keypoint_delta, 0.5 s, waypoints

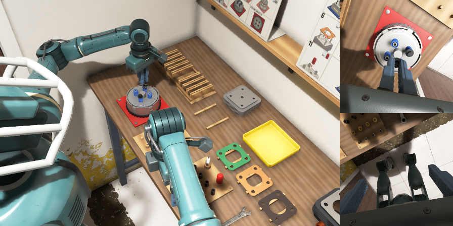R -9 759 454, 0 100 0, 32 0 -95, 110. L -99 906 957, 0 100 -1, -67 -1 -74, 9. Base. Camera 1047, 0 75 66, 100 0 0

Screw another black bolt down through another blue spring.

R500500500 L498531524510499506491499498 B500500500
